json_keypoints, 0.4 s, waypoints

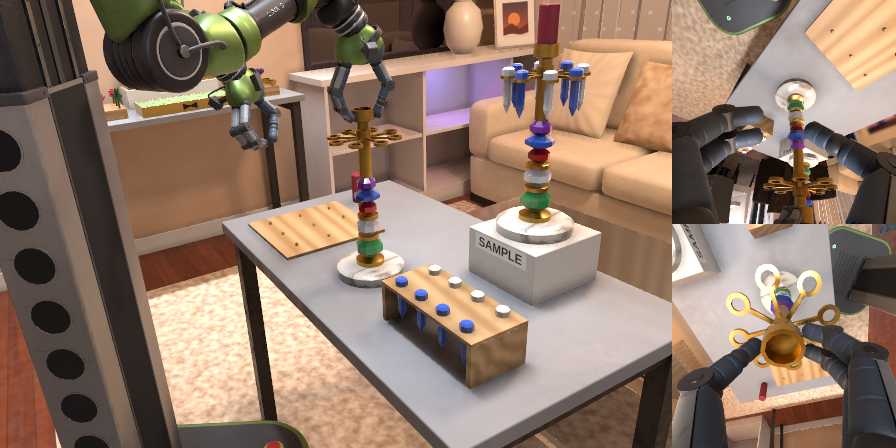R 406 146 328, -2 -1 -100, -95 -33 2, 39, tips 0 -30 145, 12 26 146, -12 26 146. L 219 181 268, 31 -14 -94, 42 91 0, 36, tips 0 27 129, 12 -26 131, -12 -26 131. Base. Camera 379 -888 538, -3 92 -39, 100 1 -7
{"right": {"points": [407.9, 147.0, 448.5, 434.0, 155.3, 328.0, 378.2, 136.1, 329.0], "thumb": [0.0, -30.0, 145.2], "index": [11.5, 26.3, 146.4], "middle": [-11.5, 26.0, 146.4]}, "left": {"points": [181.6, 198.0, 381.0, 230.5, 206.2, 268.2, 206.7, 155.2, 268.2], "thumb": [0.0, 27.1, 129.4], "index": [11.5, -26.2, 130.7], "middle": [-11.5, -26.2, 130.9]}, "base": [0.0, 0.0, 0.000]}

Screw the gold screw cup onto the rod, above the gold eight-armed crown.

{"right": {"points": [406.9, 146.2, 449.5, 427.2, 150.0, 329.5, 386.9, 141.5, 329.5], "thumb": [0.0, -24.6, 144.3], "index": [11.5, 21.9, 145.9], "middle": [-11.5, 21.0, 145.6]}, "left": {"points": [181.8, 198.3, 381.0, 230.7, 206.6, 268.1, 206.8, 155.5, 268.1], "thumb": [0.0, 27.5, 129.4], "index": [11.5, -26.4, 130.7], "middle": [-11.5, -26.7, 130.9]}}
